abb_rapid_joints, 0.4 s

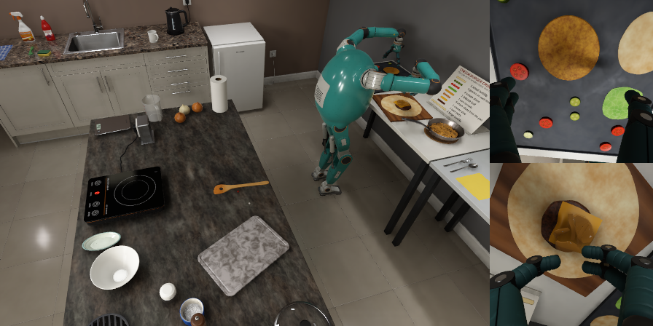R joints 87 47 -69 106 91 -91 -51, 413 -79 968, -1 1 -100, -62 78 1, 26, tips 0 -22 129, 12 21 131, -12 21 131. L joints 78 68 -64 67 -89 91 -61, 545 413 975, 0 0 -100, 22 -98 0, 126, tips 0 84 140, 12 -82 141, -12 -83 142. Torso joints 486. Base. Camera -1049 -1829 2151, 11 71 -69, 99 -16 0
T_ROB_R: MoveAbsJ [87.5,46.6,-69.1,106.4,90.8,-90.6,-50.6], vmax, fine, tool0;
T_ROB_R: g_MoveTo 25.8;
T_ROB_R: Set_thumb [0.0,-22.1,129.3];
T_ROB_R: Set_index [11.5,20.6,130.5];
T_ROB_R: Set_middle [-11.5,20.9,130.7];
T_ROB_L: MoveAbsJ [78.4,67.8,-64.0,67.5,-88.7,91.1,-60.9], vmax, fine, tool0;
T_ROB_L: g_MoveTo 126.1;
T_ROB_L: Set_thumb [0.0,83.8,140.5];
T_ROB_L: Set_index [11.5,-82.4,141.3];
T_ROB_L: Set_middle [-11.5,-82.6,141.5];
Set_torso [485.6];
Set_base [0.0,0.0,0.0];

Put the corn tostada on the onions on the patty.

T_ROB_R: MoveAbsJ [88.0,47.1,-68.8,106.8,91.1,-91.2,-50.4], vmax, fine, tool0;
T_ROB_R: g_MoveTo 25.9;
T_ROB_R: Set_thumb [0.0,-22.3,129.3];
T_ROB_R: Set_index [11.5,20.4,130.0];
T_ROB_R: Set_middle [-11.5,21.4,130.7];
T_ROB_L: MoveAbsJ [78.5,67.2,-64.1,66.1,-88.9,90.9,-61.7], vmax, fine, tool0;
T_ROB_L: Set_thumb [0.0,84.0,140.3];
T_ROB_L: Set_index [11.5,-82.7,141.2];
T_ROB_L: Set_middle [-11.5,-82.9,141.4];
Set_base [0.0,0.1,0.0];
